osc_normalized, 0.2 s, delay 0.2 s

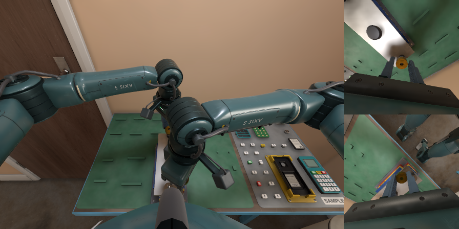R 278 -29 126, 0 -1 -100, -84 54 -1, 27. L 452 9 115, 0 0 -100, 81 58 0, 37. Base. Head 0 43. Camera 112 0 503, 73 0 -68, 0 -100 0

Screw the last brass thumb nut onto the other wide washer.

[-0.015, 0.045, -0.025, 0.010, 0.001, 0.048, 0.69, 0.000, 0.000, 0.000, 0.000, 0.000, 0.000, 0.33, 0.000, 0.000, 0.000, 0.000, 0.000]
